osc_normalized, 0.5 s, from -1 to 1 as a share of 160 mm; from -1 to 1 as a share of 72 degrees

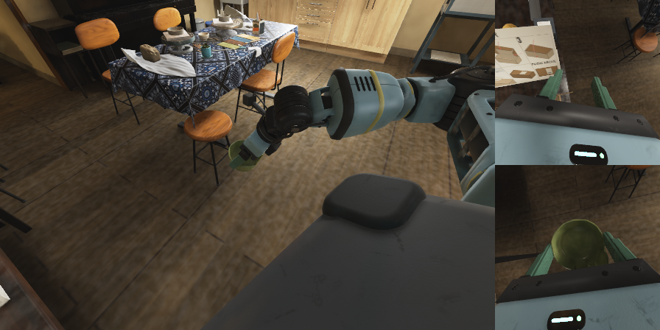R 515 -320 180, 53 16 -83, 31 -95 1, 92. L 550 243 423, 63 -4 -77, -8 -100 -1, 55. Base. Head -40 47. Camera 186 -53 578, 52 -45 -73, -65 -76 0

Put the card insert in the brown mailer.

[0.000, 0.000, 0.000, 0.000, 0.000, 0.000, -0.50, 0.000, 0.000, 0.000, 0.000, 0.000, 0.000, -0.01, -0.104, 0.486, 0.047, 0.000, 0.000]
